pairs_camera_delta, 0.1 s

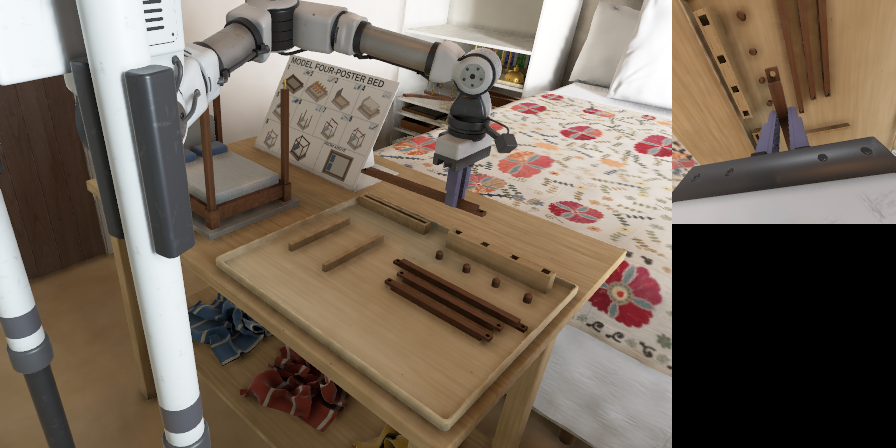R 215 -48 908, -4 87 50, -70 33 -63, 13. Base. Camera 571, 5 -87 -49

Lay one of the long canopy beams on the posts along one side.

position x=-36 y=-58 z=+5 rotation rx=-0.1 ry=-0.2 rz=+0.3 grip=-7
